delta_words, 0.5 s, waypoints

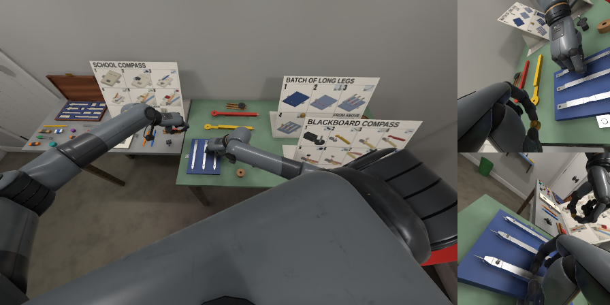R -68 684 361, -6 100 5, -95 -7 30, 1, tips 17 33 107, 25 56 109, 6 45 64, -14 43 56. L -236 600 444, -1 99 14, -88 6 -47, 2, tips 16 -33 107, 25 -58 109, 6 -45 63, -14 -43 56. Base. Head -24 61. Camera 696, 0 88 48, 100 0 0

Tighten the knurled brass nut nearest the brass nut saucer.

R right 0 open 11t500493501i501510500m500499505r500499505 L right 0 close 2t501494497i500505497m500500500r500500500 B500500500
